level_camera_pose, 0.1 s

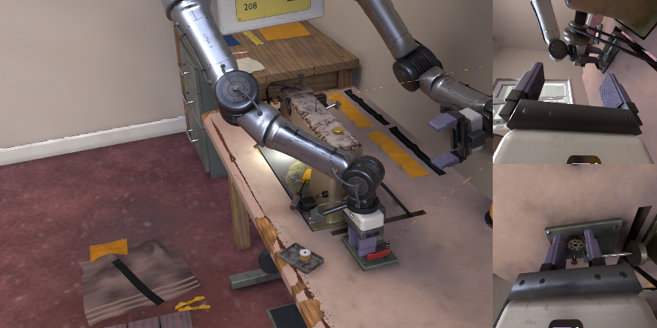R 199 830 1063, 0 100 0, -31 0 95, 33. L 395 673 1214, -92 17 -35, 16 99 6, 94. Base. Camera 1628, -3 50 87, 100 7 0
R550708516500600500469500595033 L599668553408517465516599506094 B500500500

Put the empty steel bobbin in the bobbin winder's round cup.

R550707516500600500469500595038
